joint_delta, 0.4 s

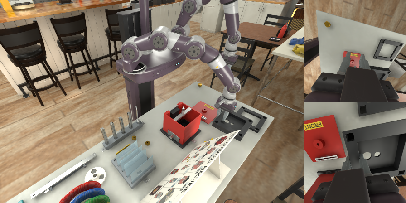R joints -31 67 21 49 0 43 -62, 503 83 90, 0 0 -100, 100 5 0, 27. L joints 23 19 24 116 0 22 70, 354 313 234, 0 0 -100, 100 5 0, 30. Torso joints 775. Base. Camera 722 -656 772, -57 51 -64, 68 73 -2

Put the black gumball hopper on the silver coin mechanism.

R504300522630498547497490 L500499500501500499500500 B500500500
